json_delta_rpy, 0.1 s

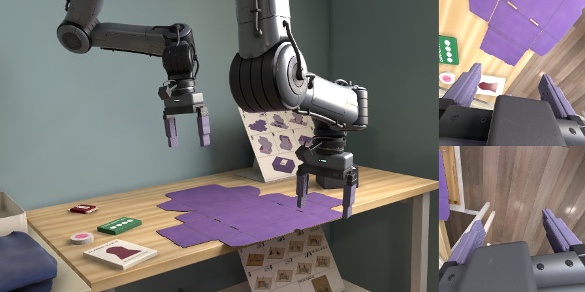R 317 -112 123, -3 8 -100, 34 -94 -8, 94. L 192 234 243, 3 -8 -100, 34 -94 9, 94. Base. Camera -452 -845 450, 56 81 -17, 82 -57 -4

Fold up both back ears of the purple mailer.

{"base": {"forward": 6.3, "left": -3.4, "turn_left": 1.3}}
